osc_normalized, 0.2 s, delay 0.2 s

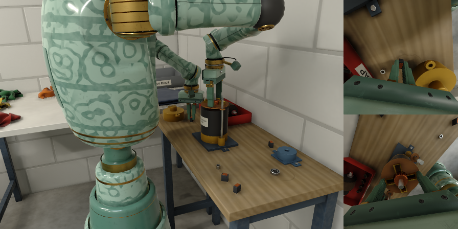R 376 -5 947, 0 -1 -100, -73 -69 1, 81. L 375 219 805, -1 0 -100, -81 59 1, 11. Base. Camera -77 -857 1243, 29 89 -34, 94 -33 -4

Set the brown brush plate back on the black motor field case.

[0.000, 0.000, -0.003, 0.000, 0.000, 0.000, -0.29, 0.000, 0.000, 0.000, 0.000, 0.000, 0.000, 1.00, 0.000, 0.000, 0.000]
